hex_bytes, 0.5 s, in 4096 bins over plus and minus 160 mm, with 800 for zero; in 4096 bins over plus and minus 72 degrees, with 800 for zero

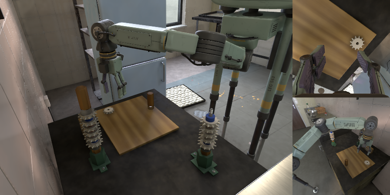R -156 387 714, 1 100 0, -88 1 47, 70. Base. Camera 525, -3 51 86, 100 5 0

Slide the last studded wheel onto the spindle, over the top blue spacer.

796A9FB687FA7F37B56A8800800800
